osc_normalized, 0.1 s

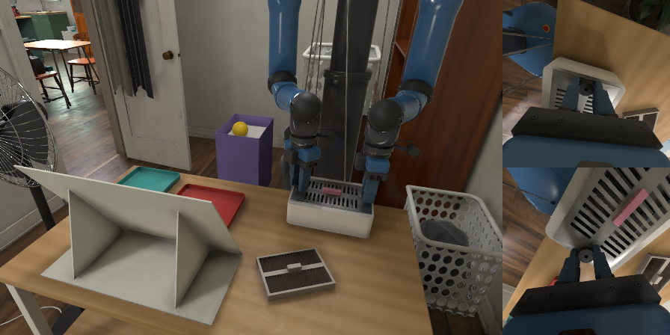R 396 -85 88, 0 0 -100, 67 75 0, 27. L 396 100 88, 0 0 -100, 99 10 0, 27. Base. Camera 1150 4 562, -83 -25 -49, -29 96 0

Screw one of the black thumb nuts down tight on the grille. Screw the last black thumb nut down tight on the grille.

[0.000, 0.000, 0.000, -0.003, 0.002, -0.063, 0.64, 0.000, 0.003, -0.002, 0.000, -0.002, -0.059, 0.64, 0.000, 0.000, 0.000]
